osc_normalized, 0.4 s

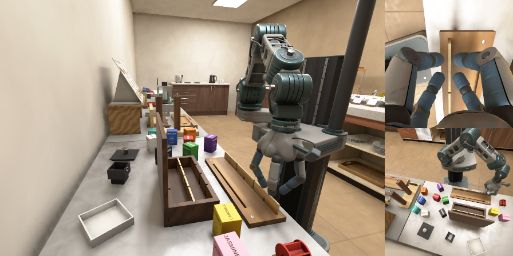R 447 244 86, 0 0 -100, 47 -89 0, 28, tips 0 -24 158, 24 0 158, 0 24 157, -23 0 158. Camera 870 507 376, -49 -82 -28, -86 51 2

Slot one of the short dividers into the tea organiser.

[0.013, 0.008, -0.094, 0.000, 0.000, 0.000, 0.65, 0.000, 0.000, 0.000, 0.000, 0.000, 0.000, 0.000, 0.000, 0.000, 0.000, 0.000, 0.000]
